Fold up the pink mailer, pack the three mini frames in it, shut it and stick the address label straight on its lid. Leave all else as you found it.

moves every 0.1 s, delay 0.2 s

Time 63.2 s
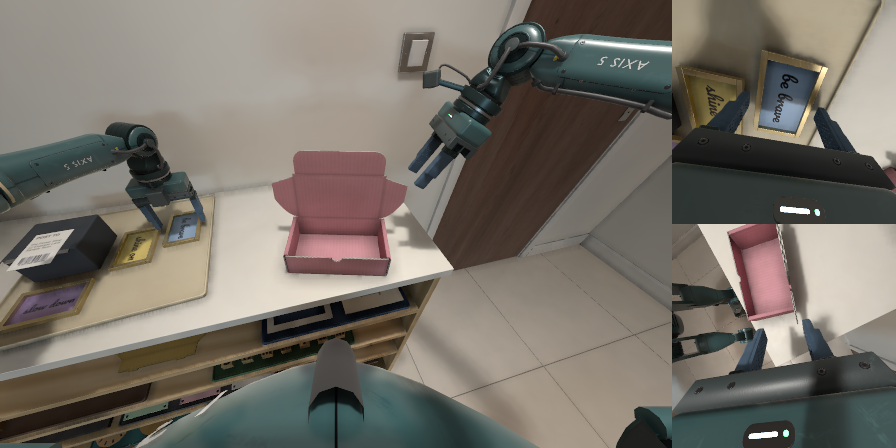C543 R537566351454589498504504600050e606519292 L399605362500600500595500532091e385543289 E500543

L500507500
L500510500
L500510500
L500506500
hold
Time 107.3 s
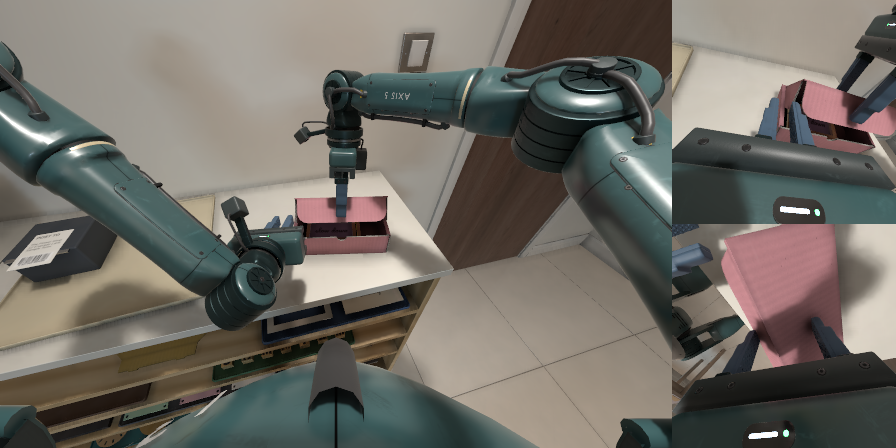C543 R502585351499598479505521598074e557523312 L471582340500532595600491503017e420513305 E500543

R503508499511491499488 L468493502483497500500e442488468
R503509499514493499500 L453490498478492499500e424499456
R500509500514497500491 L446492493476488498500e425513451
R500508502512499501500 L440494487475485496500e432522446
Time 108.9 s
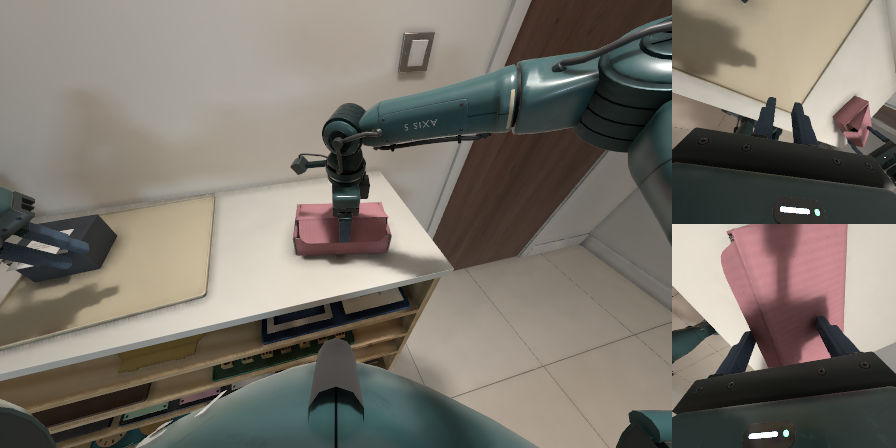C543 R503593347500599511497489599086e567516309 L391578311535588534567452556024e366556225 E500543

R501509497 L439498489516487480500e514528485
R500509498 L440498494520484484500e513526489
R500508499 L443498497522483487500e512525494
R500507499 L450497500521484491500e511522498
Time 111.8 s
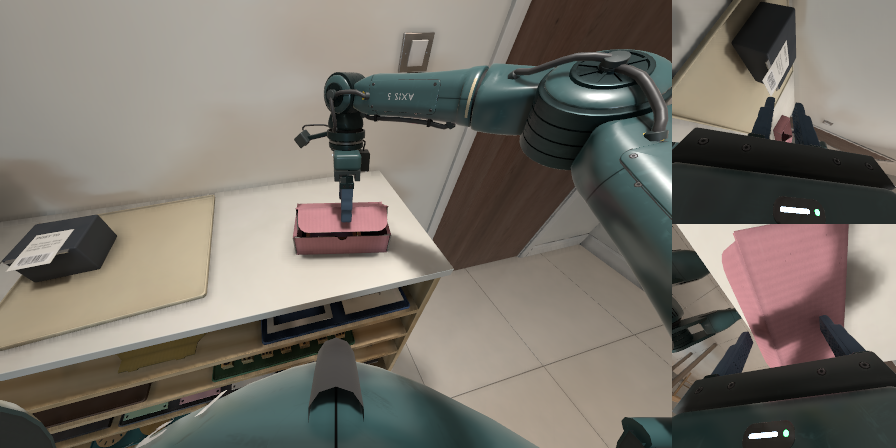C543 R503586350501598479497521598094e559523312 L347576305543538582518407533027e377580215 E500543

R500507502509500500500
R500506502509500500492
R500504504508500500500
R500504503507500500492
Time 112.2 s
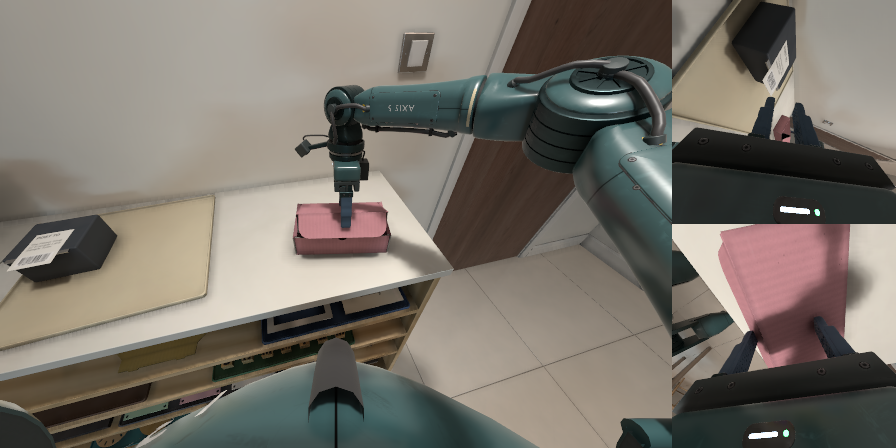C543 R503590351501599485497515599080e561523312 L347576305543538582518407533027e377580215 E500543

R501503504506500500500
R501503504504500500500
hold
hold
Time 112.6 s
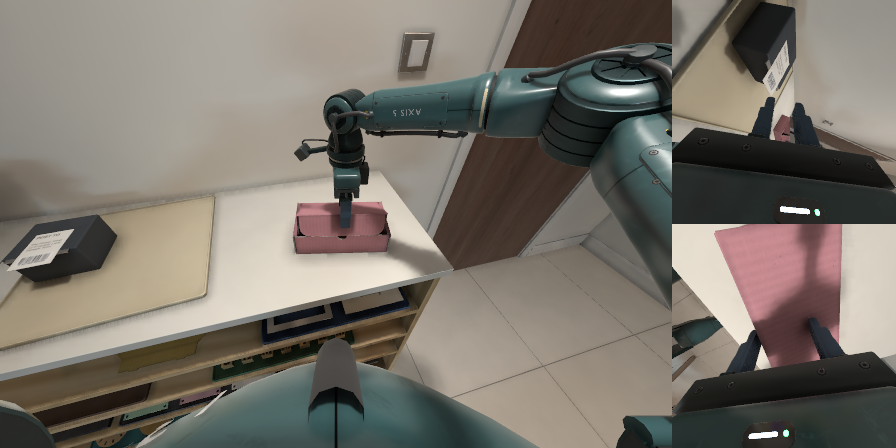C543 R503591352500600496497504600066e563521311 L347576305543538582518407533027e377580215 E500543

hold
R499502501498500500496
R499502502497500500492
R499502502
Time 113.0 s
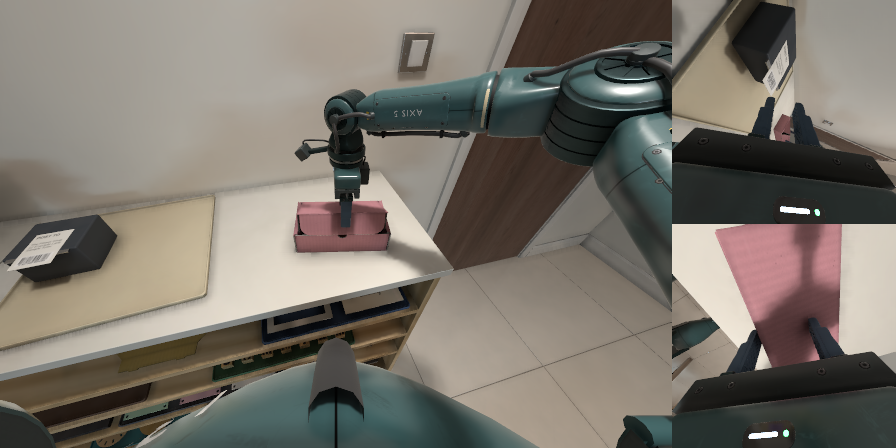C543 R503591353500600498497502600066e564521311 L347576305543538582518407533027e377580215 E500543

R500503501499500500500
R500505501500500500500
R500506500501500500500
R500507499502500500500
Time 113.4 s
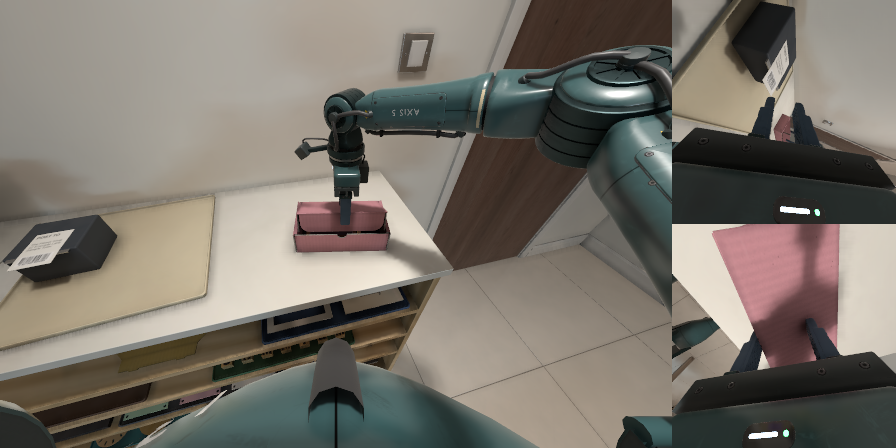C543 R503591354500600497497503600059e563522312 L347576305543538582518407533027e377580215 E500543

R500507499503500500500
R500507499
hold
hold
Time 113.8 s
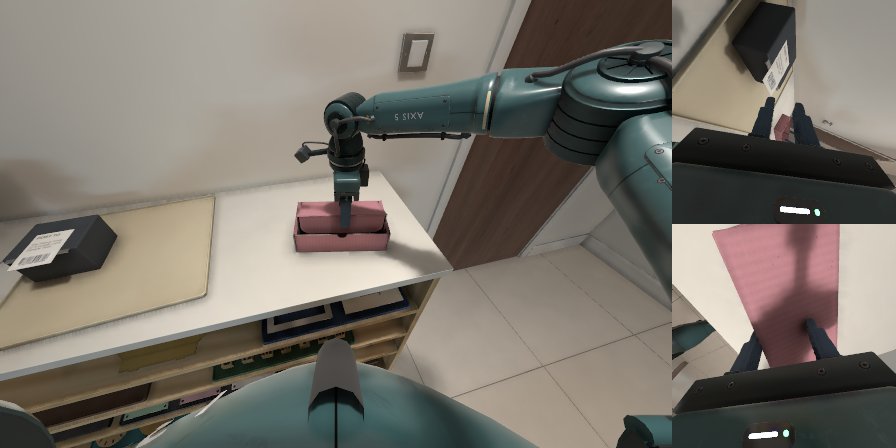C543 R503592353500600502497498600059e564521311 L347576305543538582518407533027e377580215 E500543

R500507499499500500503
R500510497500500500507
R500511496
R500508496498500500512
R500505495497500500500
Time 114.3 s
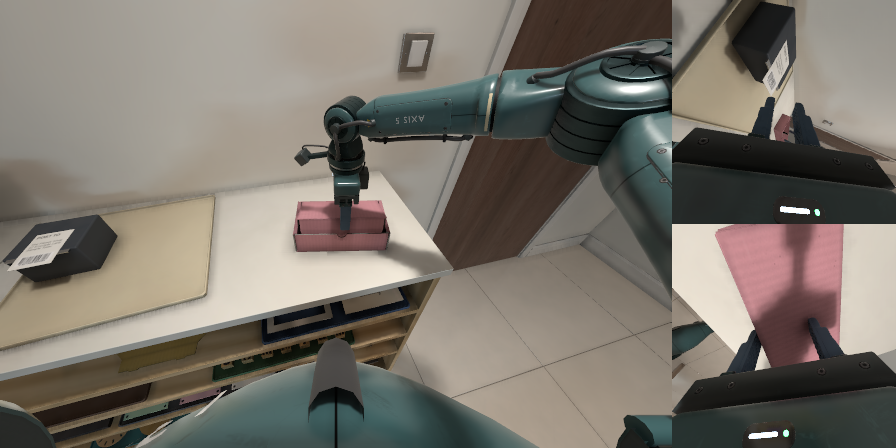C543 R503594353500600504497496600066e565521311 L347576305543538582518407533027e377580215 E500543

R501503494498500500514e500499500
R501504492500500500500e503495498
R501505493502500500500
R500507494502500500500
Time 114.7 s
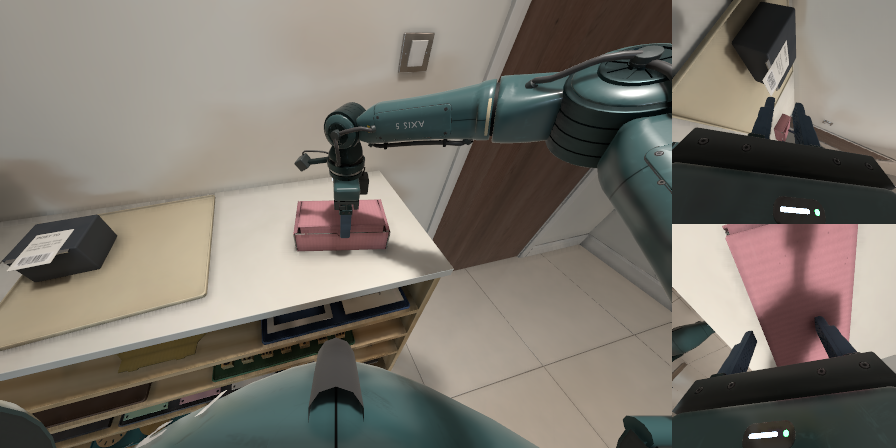C543 R503595351500600502497498600087e565521311 L347576305543538582518407533027e377580215 E500543

R500508497502500500500
R500510498
R500509499
R500508499
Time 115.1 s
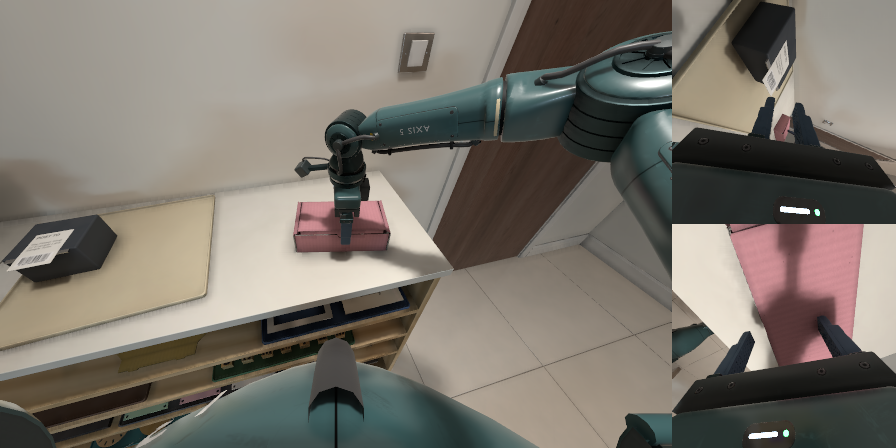C543 R503597349500600507497493600089e566519310 L347576305543538582518407533027e377580215 E500543

R500507499
hold
R500505498
R500496498
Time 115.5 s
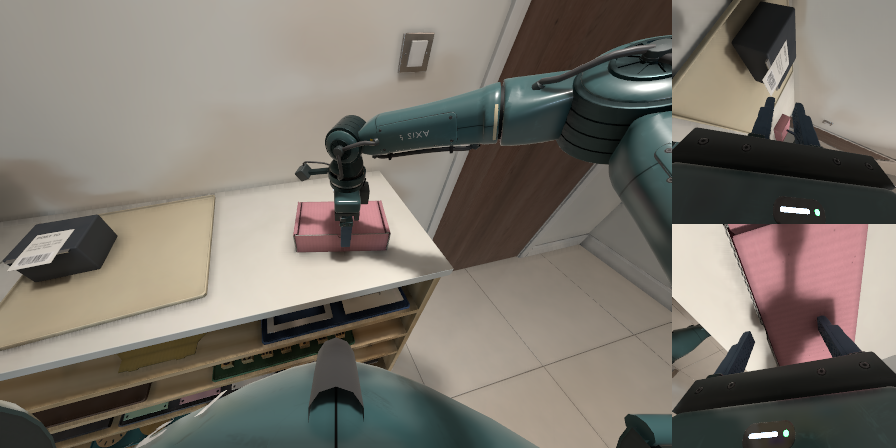C543 R503599349500600508497492600089e566520311 L347576305543538582518407533027e377580215 E500543

R500485499498500500486
R500478501
R500477502501500500476
R500477503
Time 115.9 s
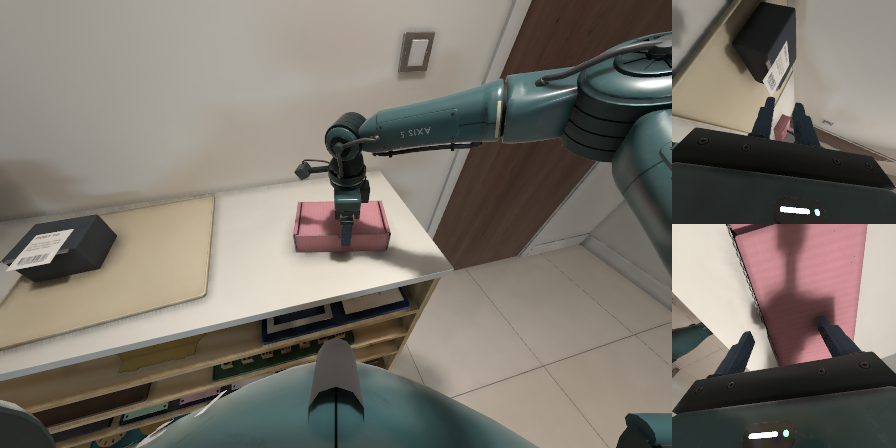C543 R503596348500600507497493600085e567519310 L347576305543538582518407533027e377580215 E500543

R499475503502500500500
R499477503502500500500
R500481503502500500500
R500489502
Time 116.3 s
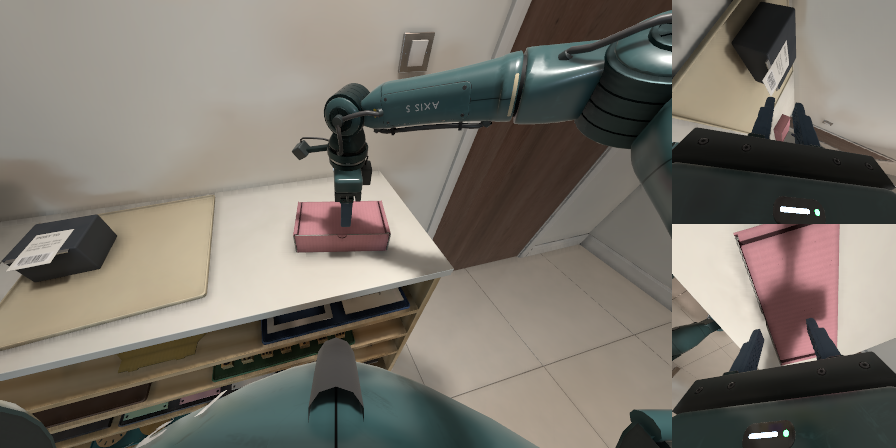C543 R503586350500600509497491600061e567514308 L347576305543538582518407533027e377580215 E500543

R500496501
hold
R500500500
L500501501501500499500
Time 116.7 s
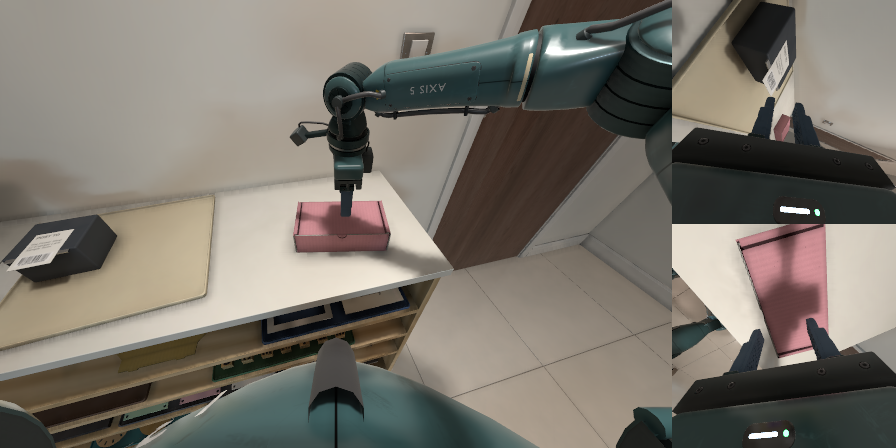C543 R503581351500599510497490599061e568512308 L347576305543538582518407533027e377580215 E500543

L501509503507500496500
L502519506514500492500e510516498
L503526508519500490500e512518498
L503527509520500489497e511517503
L505522511516500492500e508513506
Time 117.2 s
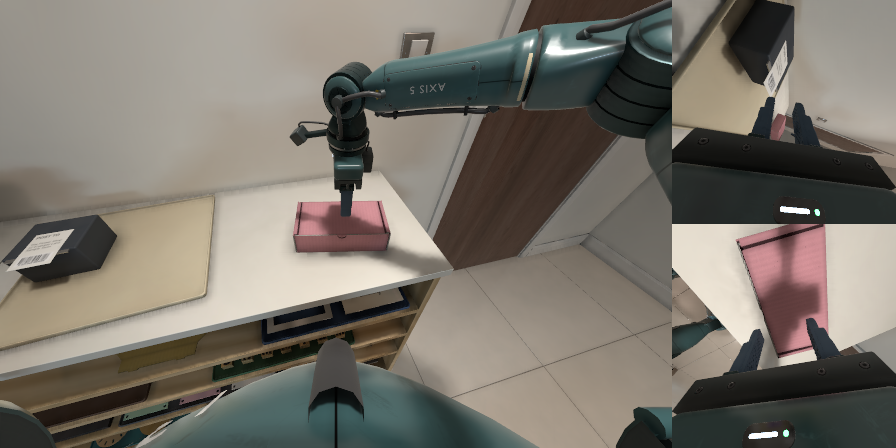C543 R503581351500599510497490599061e567512308 L347579306545527585512404524027e379583215 E500543

L507515514510500495496e503506505
L508508515e498499502
L508503514e496495500
L508500514e497496501
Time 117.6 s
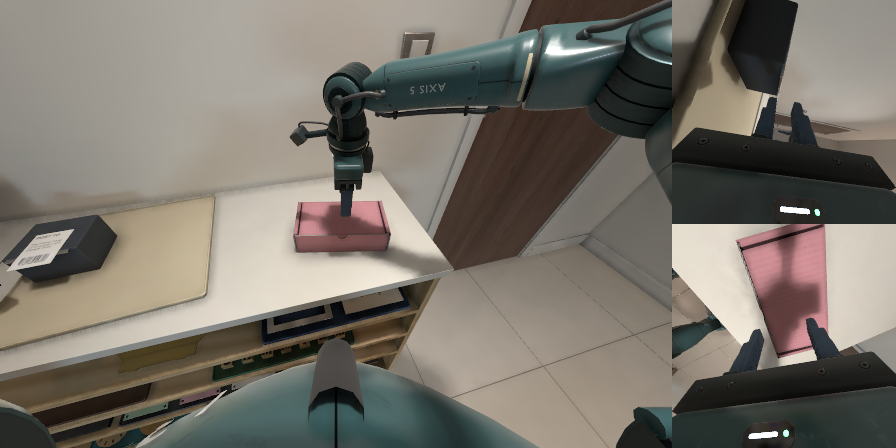C543 R503581351500599510497490599061e568512308 L349589311547501588500400501022e383588216 E500543

L507500513500500500478e498499503
L504500509
hold
hold
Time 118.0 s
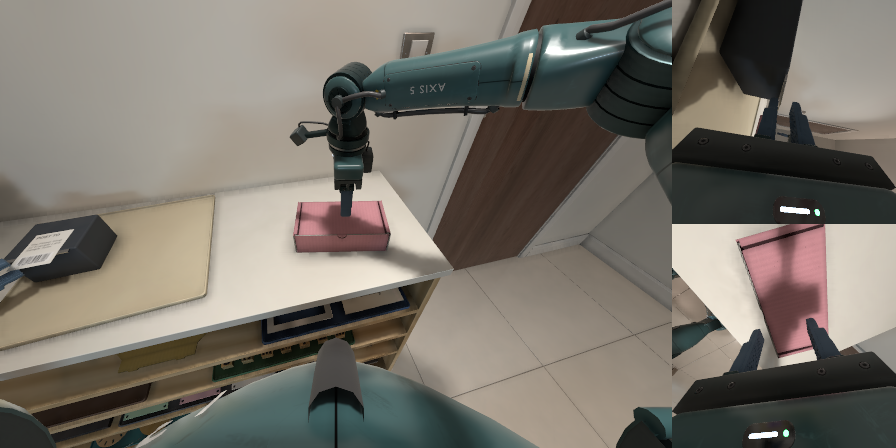C543 R503581351500599510497490599061e567512308 L352589317547500588500400500014e381587217 E500543

hold
hold
hold
hold
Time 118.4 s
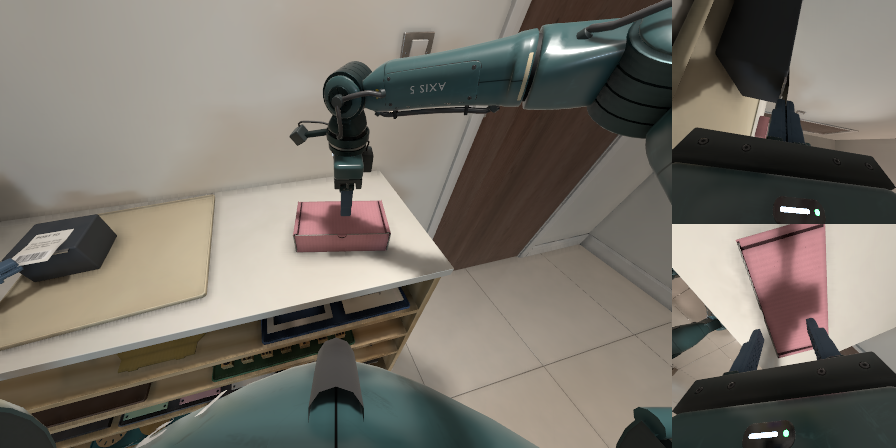C543 R503581351500599510497490599061e567512308 L353589318547500588500400500000e381587218 E500543

L501499500
L501496500
L501492500
L499486499
